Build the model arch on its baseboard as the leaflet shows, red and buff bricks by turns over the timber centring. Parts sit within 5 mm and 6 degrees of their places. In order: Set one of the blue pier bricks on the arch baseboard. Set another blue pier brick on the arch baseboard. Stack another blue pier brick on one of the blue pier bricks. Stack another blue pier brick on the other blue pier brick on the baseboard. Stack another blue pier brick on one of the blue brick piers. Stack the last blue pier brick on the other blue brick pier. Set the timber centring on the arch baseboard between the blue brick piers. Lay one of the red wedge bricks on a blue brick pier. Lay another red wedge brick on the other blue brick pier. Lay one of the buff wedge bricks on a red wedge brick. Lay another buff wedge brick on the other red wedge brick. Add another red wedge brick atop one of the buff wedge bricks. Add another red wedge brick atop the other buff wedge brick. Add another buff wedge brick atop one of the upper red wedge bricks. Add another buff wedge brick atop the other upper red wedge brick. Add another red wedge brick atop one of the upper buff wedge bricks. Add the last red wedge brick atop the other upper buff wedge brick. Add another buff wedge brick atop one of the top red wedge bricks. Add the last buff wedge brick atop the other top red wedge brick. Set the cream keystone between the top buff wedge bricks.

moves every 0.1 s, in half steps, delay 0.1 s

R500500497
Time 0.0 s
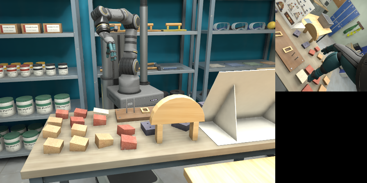C517 R470537491500600500539500408081t513490603i518589604m503590605e494498582

B499504494
B498513479
B496525460
B495534445
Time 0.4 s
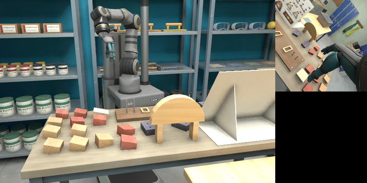C517 R469537493500600500535500406081t513490603i518589604m503590605e497498584

B494539438
B495538440
B495531450
B497519468
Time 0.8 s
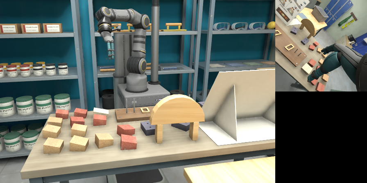C517 R469537504500600500519500402081t513490603i518589604m503590605e510498589

hold
hold
hold
hold
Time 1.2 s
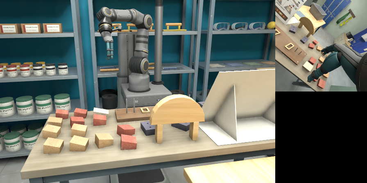C517 R468537505500600500517500401081t513490603i518589604m503590605e512498589

hold
hold
hold
R510506481t500505501i500495501m500495500
R519514463500502500500
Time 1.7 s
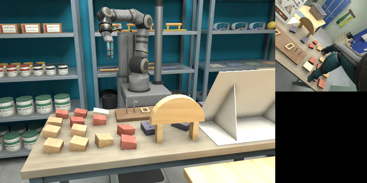C517 R468537505500600500517500401081t513491604i518587605m503588605e512498589

R535532431500508500500i500494501m500495500
R550548407500516500500t500506500i500495500m500495500
R561562387500528500500m500495500
R568570380500536500500t500507501i500497500m500498500
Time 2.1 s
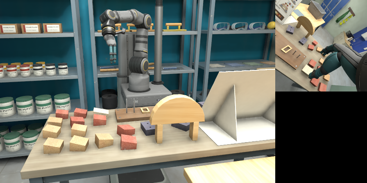C517 R474543494500600501511501401070t513498604i518580605m503581605e510497585

R574574380500542500500t500501500i500499500m500498500
R577574385497542500500i500501500
R579572398497540500500i500501500
R579566409497536500500
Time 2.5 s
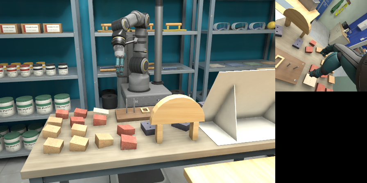C517 R485554477500600501489501401067t513500605i518580605m503580605e507496577

R578560425497534500500
R577554435497530500500
R578550445497530500500
R580550452497528500500
